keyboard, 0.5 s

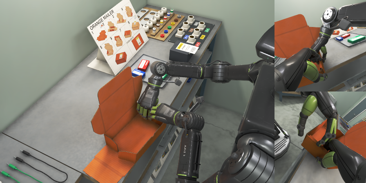R 59 951 882, -1 100 -1, -45 -1 -89, 4, tips 18 40 123, 21 61 125, 4 58 124, -12 56 121, -28 62 109. L 116 901 838, -4 87 49, 82 31 -48, 51, tips 15 -11 125, 19 -74 125, 2 -79 125, -13 -83 122, -27 -85 110. Base. Camera 1797, 0 67 74, 100 0 0

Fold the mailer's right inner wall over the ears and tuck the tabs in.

R> d1 r1 s1 x4 thumb -1 0 1 L> a7 f20 s8 e4 l1 index 0 -8 2 middle 2 -3 0
